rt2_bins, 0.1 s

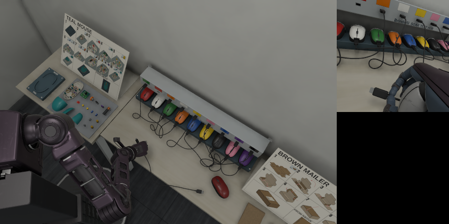R 146 -390 47, 40 8 -91, 18 -98 -1, 0, tips 15 32 91, 16 43 92, 6 37 57, -8 35 51, -18 34 46. Base. Camera -289 -435 1293, 43 -9 -90, -16 -99 2

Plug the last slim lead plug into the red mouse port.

0 128 128 128 128 128 128 255 128 128 128 128 128 128 128 128 128 128 128 128 128 128 128 130 131 128
